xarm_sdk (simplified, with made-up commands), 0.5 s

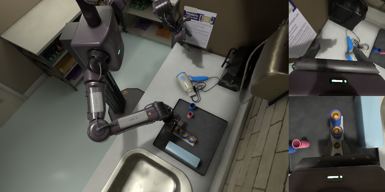R 497 -416 945, 44 -24 -87, -48 -88 0, 30. L 553 87 1151, 64 -4 -77, -6 -100 0, 110. Base. Camera 428 -661 1907, -15 44 -89, 99 8 -12
right.set_servo_cartesian([496.9, -415.9, 945.5, -180.0, -30.1, -28.6])
right.set_gripper_position(234)
left.set_servo_cartesian([553.4, 87.5, 1151.1, -179.8, -40.0, -3.6])
left.set_gripper_position(850)
base.move(0.0, 0.0, 0.0)

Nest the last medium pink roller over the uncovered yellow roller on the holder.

right.set_servo_cartesian([496.6, -416.0, 961.1, -180.0, -30.1, -28.7])
right.set_gripper_position(233)
left.set_servo_cartesian([553.5, 87.5, 1151.1, -179.8, -40.0, -3.6])
